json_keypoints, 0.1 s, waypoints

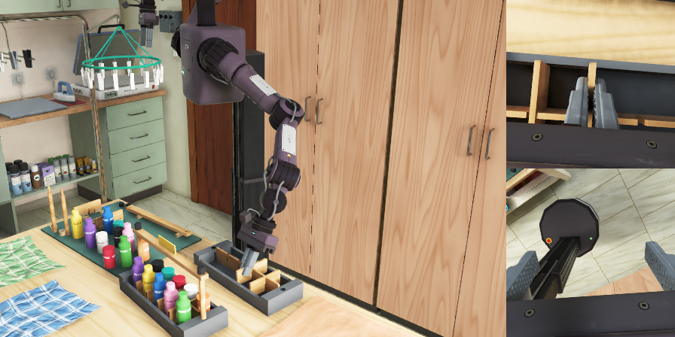R 222 -282 566, 12 6 -99, 2 -100 -6, 110. L 186 727 62, 47 16 -87, 32 -95 0, 5. Base. Camera 636 1920 827, -35 -87 -34, -93 37 0
{"right": {"points": [207.3, -289.3, 684.7, 220.7, -217.3, 569.6, 222.9, -347.0, 562.0]}, "left": {"points": [129.4, 707.3, 166.2, 190.0, 714.8, 62.2, 182.0, 738.3, 62.2]}, "base": [0.0, 0.0, 0.000]}

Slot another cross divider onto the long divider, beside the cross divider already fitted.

{"right": {"points": [207.9, -290.3, 684.5, 221.2, -218.0, 569.5, 223.3, -347.7, 561.7]}, "left": {"points": [129.4, 706.4, 152.0, 189.0, 716.9, 47.9, 182.4, 735.7, 47.9]}, "base": [-0.1, 0.0, 0.000]}
